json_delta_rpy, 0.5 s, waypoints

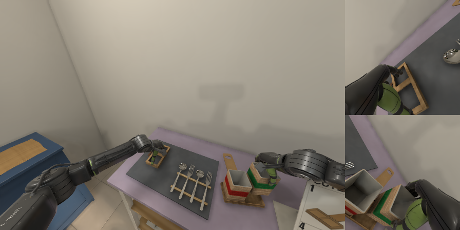R 434 -381 161, 0 -19 -98, 100 -4 1, 68, tips 15 6 124, 21 88 125, 4 88 125, -12 88 122, -28 85 109. L 602 105 60, 5 5 -100, -92 39 -3, 96, tips 15 12 123, 23 -106 124, 6 -106 125, -10 -40 67, -22 -38 60. Camera 113 1 632, 86 3 -51, 3 -100 0

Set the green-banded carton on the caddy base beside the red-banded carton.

{"right": {"position": {"x": -16.2, "y": 5.5, "z": -24.0}, "rotation": {"roll": 0.8, "pitch": 0.4, "yaw": -3.1}, "grip": 0.55, "thumb": {"thumb_x": -0.5, "thumb_y": 18.9, "thumb_z": -1.0}, "index": {"index_x": -0.1, "index_y": -9.2, "index_z": 0.0}, "middle": {"middle_x": 0.1, "middle_y": -5.8, "middle_z": -1.0}, "ring": {"ring_x": 0.2, "ring_y": -1.6, "ring_z": 0.0}, "little": {"little_x": 0.6, "little_y": -0.1, "little_z": 0.0}}, "left": {"position": {"x": 0.7, "y": 0.0, "z": -0.2}, "thumb": {"thumb_x": -0.1, "thumb_y": -0.3, "thumb_z": 0.1}, "index": {"index_x": -0.1, "index_y": -0.1, "index_z": -0.1}, "ring": {"ring_x": 0.1, "ring_y": -0.4, "ring_z": -0.7}, "little": {"little_x": 0.2, "little_y": 0.0, "little_z": -0.2}}}
